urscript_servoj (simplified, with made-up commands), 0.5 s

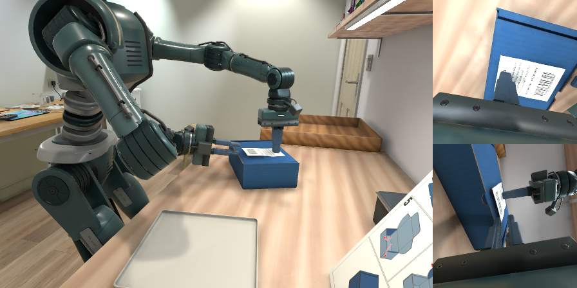R joints 43 35 -103 122 133 88 -172, 409 -72 96, 98 12 -14, 14 4 99, 13. L joints 84 -2 -100 55 90 -78 -27, 538 -34 87, 2 0 -100, -99 -10 -2, 0. Torso joints 411. Base. Camera 333 -884 345, 3 96 -28, 100 -2 2
right: servoj([0.7458, 0.6124, -1.7926, 2.1299, 2.3255, 1.5341, -3.0067])
right: rq_move(225)
left: servoj([1.4717, -0.0284, -1.7432, 0.9567, 1.5722, -1.3674, -0.4718])
left: rq_move(255)
set_torso([0.411])
set_base([0.000, 0.000, 0.0000])

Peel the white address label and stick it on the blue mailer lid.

right: servoj([0.7730, 0.8728, -1.8346, 2.2714, 2.2630, 1.4536, -2.9198])
right: rq_move(162)
left: servoj([1.4791, 0.0440, -1.7482, 1.1899, 1.5458, -1.3624, -0.3104])
left: rq_move(252)
set_base([0.000, 0.000, 0.0001])
